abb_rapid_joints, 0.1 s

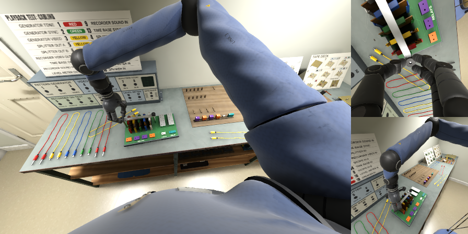R joints 103 -6 -106 96 -72 10 36, 617 270 139, 1 0 -100, -91 41 -1, 13, tips 0 -19 176, 15 16 178, -15 17 177. Torso joints 705. Base. Head -7 52. Camera 132 -10 713, 61 -7 -79, -12 -99 0
MoveAbsJ [102.9,-6.0,-106.1,95.9,-71.7,10.4,35.9], vmax, fine, tool0;
g_MoveTo 12.9;
Set_thumb [0.0,-18.7,176.1];
Set_index [15.2,16.3,177.5];
Set_middle [-15.2,17.0,177.1];
Set_torso [704.7];
Set_base [0.0,0.0,0.0];
Set_head [-7.0,51.8];

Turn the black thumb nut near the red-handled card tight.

MoveAbsJ [100.8,-5.5,-103.9,95.5,-74.5,8.8,60.5], vmax, fine, tool0;
g_MoveTo 0.0;
Set_thumb [0.0,-6.4,171.4];
Set_index [15.2,7.9,174.6];
Set_middle [-15.2,7.9,173.7];
Set_base [0.1,0.1,0.0];
